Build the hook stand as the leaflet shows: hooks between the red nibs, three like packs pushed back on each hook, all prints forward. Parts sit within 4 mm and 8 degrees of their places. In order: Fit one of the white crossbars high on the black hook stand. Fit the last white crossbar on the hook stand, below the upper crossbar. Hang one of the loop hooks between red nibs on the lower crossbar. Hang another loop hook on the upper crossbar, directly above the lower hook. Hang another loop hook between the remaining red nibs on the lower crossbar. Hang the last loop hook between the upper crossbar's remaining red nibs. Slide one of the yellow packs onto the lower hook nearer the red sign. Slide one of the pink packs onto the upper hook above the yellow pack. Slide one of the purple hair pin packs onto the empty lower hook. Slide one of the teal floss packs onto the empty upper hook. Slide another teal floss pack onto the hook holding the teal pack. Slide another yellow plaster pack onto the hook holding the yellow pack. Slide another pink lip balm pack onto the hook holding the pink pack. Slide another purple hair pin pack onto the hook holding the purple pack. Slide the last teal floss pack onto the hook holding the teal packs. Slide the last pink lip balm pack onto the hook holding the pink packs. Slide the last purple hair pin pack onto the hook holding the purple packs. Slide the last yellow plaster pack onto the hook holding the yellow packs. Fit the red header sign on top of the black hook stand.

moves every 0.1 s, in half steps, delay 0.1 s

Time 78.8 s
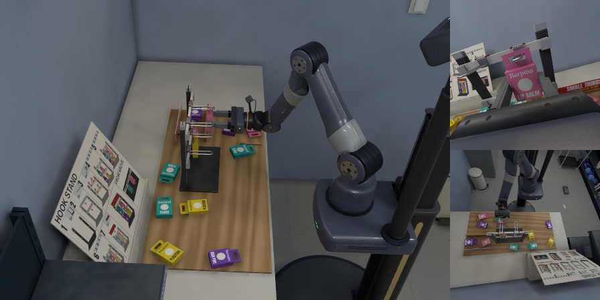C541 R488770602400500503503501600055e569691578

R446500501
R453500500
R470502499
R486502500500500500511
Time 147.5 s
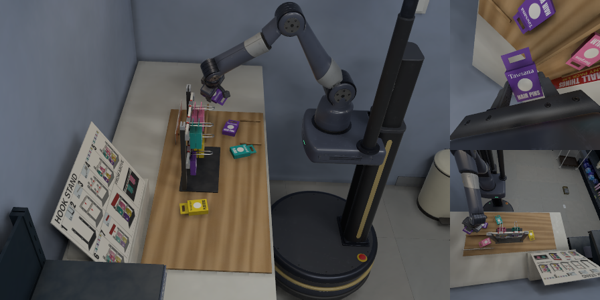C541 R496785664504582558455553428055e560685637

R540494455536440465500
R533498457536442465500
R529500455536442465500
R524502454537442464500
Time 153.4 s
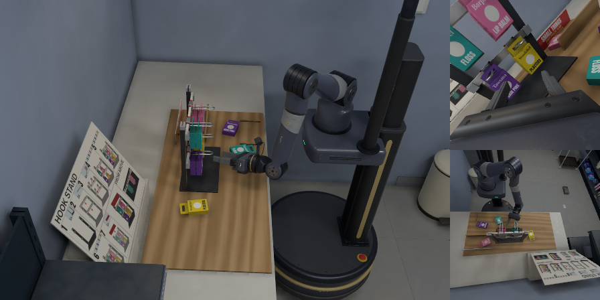C541 R501803590413519546550542576070e566711579

R531504540445556491500
R532504539443556490500
R531506537445554491500
R528506535445554491500
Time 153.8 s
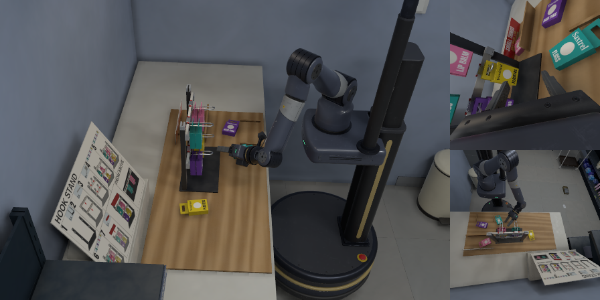C541 R508805598439547564575561526070e568701586

R529506533445554491500
R530506532445556491500
R529508530446554493500
R528508529446554493500
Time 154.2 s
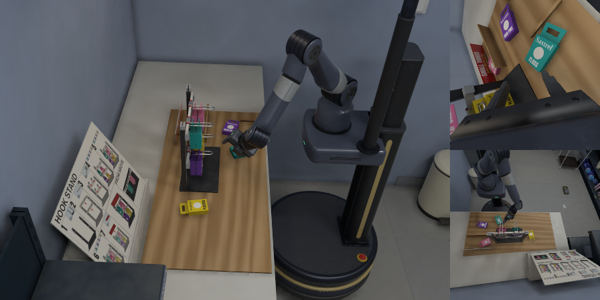C541 R515807606472579555576553462070e568689602

R528506529445554491500
R526508531445552491500
R526510531447552491500
R523516528452548493500
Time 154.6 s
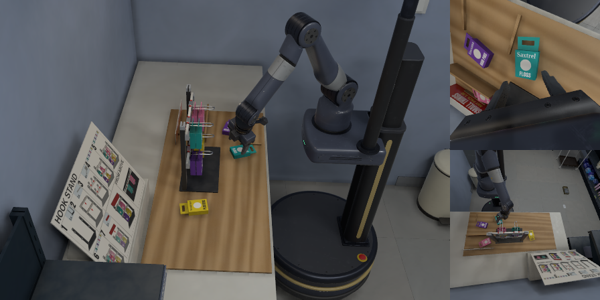C541 R521809612494597525553524419070e568682618

R519518524459540494500
R513518515470528496500
R507516507480518498500
hold
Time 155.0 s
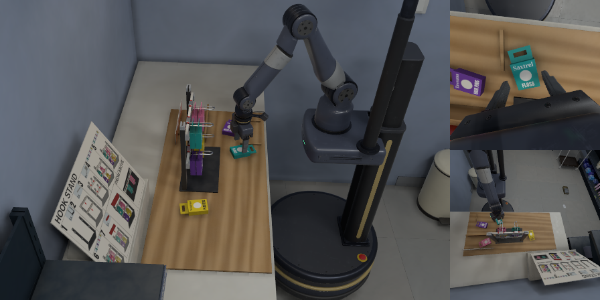C541 R523813615500600502533501406070e566682626

R501502501499502499500
hold
hold
hold
R503512500
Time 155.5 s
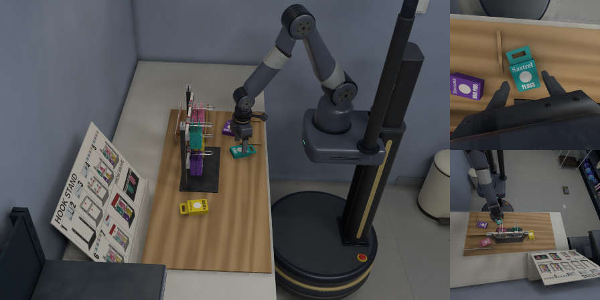C541 R523813615501600501532501405070e566682626

R503524500499500499500
R501530501
R501530501
R500522500
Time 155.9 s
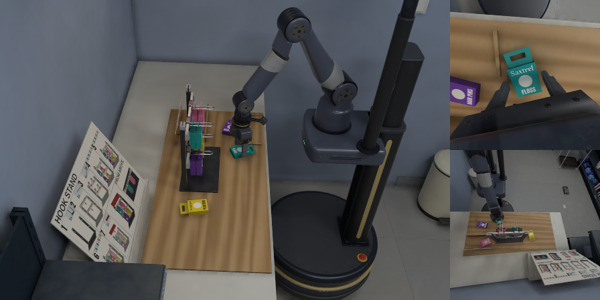C541 R524819615502600501532500405070e562684625

R500514500
hold
R501500501
R501498501499500501483
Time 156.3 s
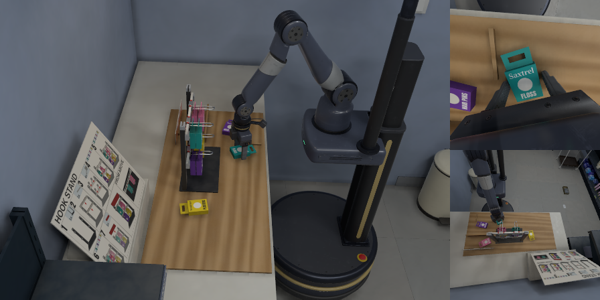C541 R524821615502600501532500405070e560687625

hold
R501500501
hold
hold
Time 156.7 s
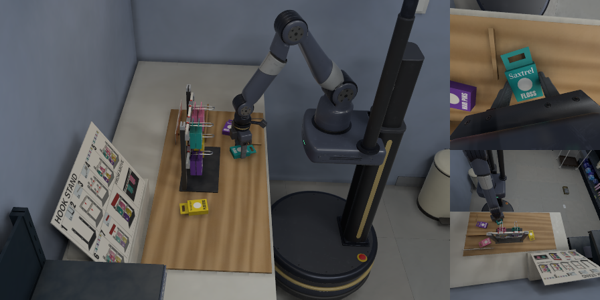C541 R523821615501600500532500405055e560687625

hold
R501490501
R503478503
R501462501503498500500
R500448500507492501500
R498440493524474504500
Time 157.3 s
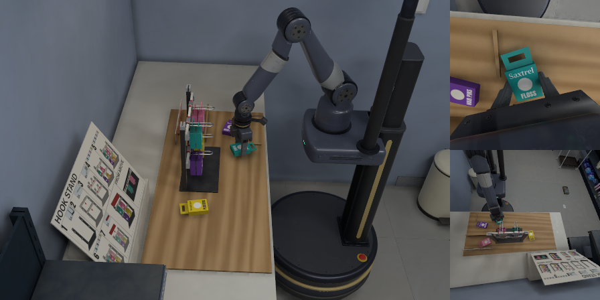C541 R523815615501600502533501406055e565682625

R495440487544458506500
R490444482553448509500
R488450480554446507500
R485456478554448507500
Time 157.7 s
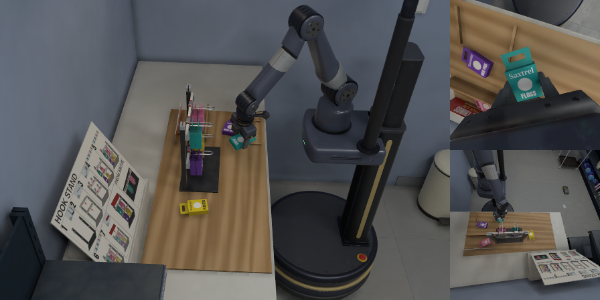C541 R522804612493596527557526422055e572680618

R485460475554448507500
R485462475554446507500
R482460475553446509500
R481462474553448509500
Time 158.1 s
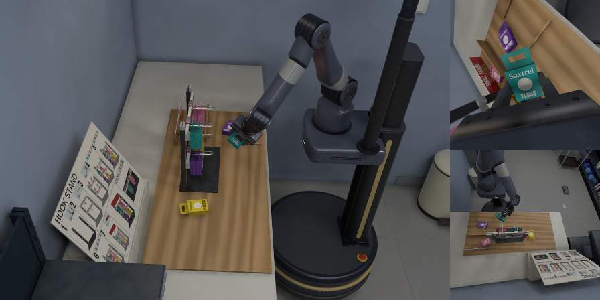C541 R519795607471578556578553467055e576682606

R482462472553448509500
R481464468554446507500
R481464468554446507500
R479464467553448509500
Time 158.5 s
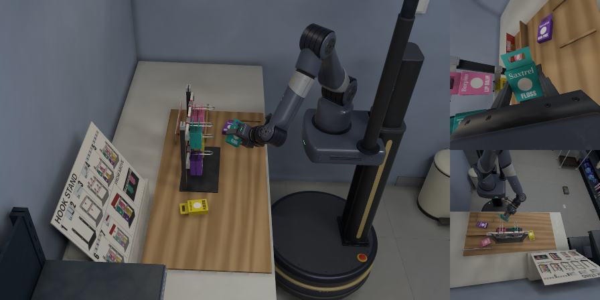C541 R514787600442550564577560523055e578686596

R478462462553448509500
R476464461553448509500
R476466458553446509500
R473466455551446507500
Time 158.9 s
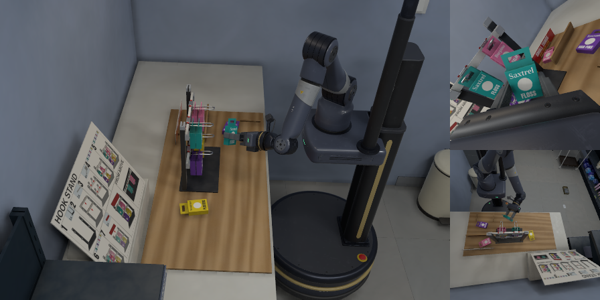C541 R509779591416522549554544572055e580689591

R469466454551448507500
R465470458547454509500
R464478465540460508500
R470486479527472504500
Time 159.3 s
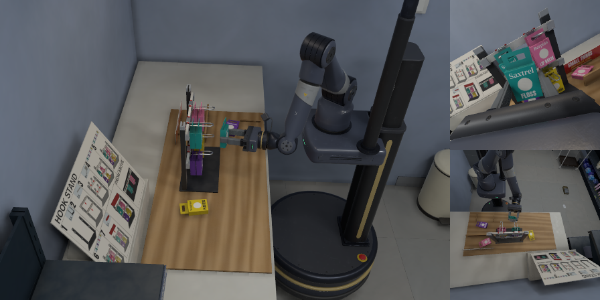C541 R502772581402504519519512597055e577689592

R480492492517482502500
R491494497
hold
hold
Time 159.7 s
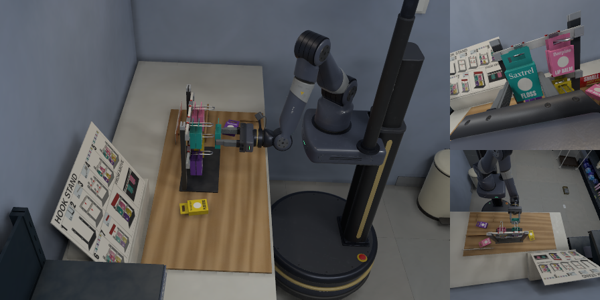C541 R498771578400501504504498600055e574689595

hold
hold
R492498503500498500500
R483498503499498501500
R470498505497498500500
